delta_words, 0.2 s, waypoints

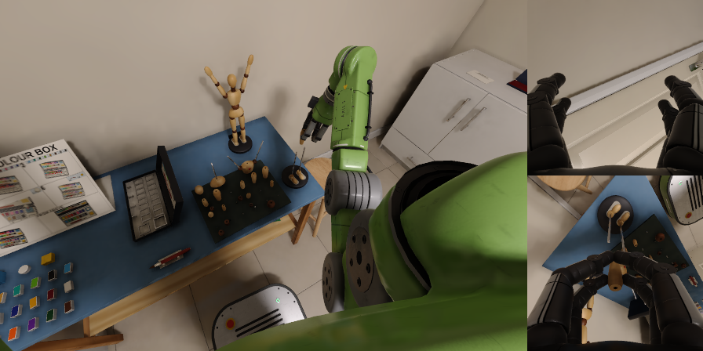R 152 514 513, -26 97 5, -23 -1 -97, 0, tips 18 -8 143, 18 5 142, -18 15 146, -18 -16 146. L -600 -158 8, -89 45 -7, 46 86 -22, 125, tips 18 70 147, 18 -70 146, -18 -70 147, -18 70 147. Base. Head -23 56. Camera 1512, 0 83 56, 100 0 0

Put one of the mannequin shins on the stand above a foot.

R right 16 down 3 away 7 cw 3 open 7t500495502i500507502m500495498r500504498 L away 1 tipaway 0 close 1i500500500m500500500 B500500500
